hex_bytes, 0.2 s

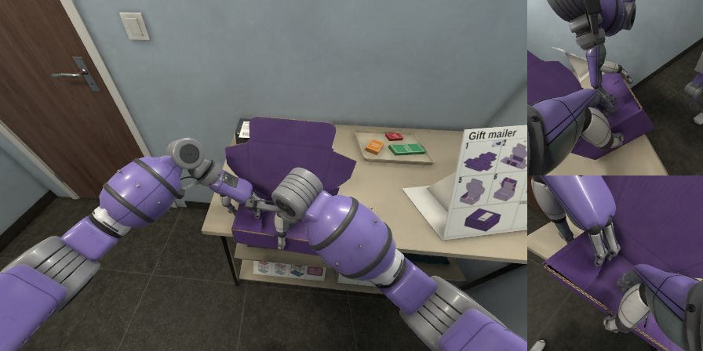R 48 499 260, -5 93 -36, 13 36 92, 68, tips 16 21 124, 21 105 125, 2 103 128, -12 107 122. L -65 483 327, 3 100 1, -99 3 10, 46, tips 15 -36 124, 21 -95 125, 5 -97 125, -10 -38 59. Base. Camera 1359, 0 71 70, 100 0 0

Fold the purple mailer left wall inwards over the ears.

8008008008008008004F58008008008008008008008008008008008008047F98377C580D7FBB0780F7E07F48008008008128117FE800800800800800800
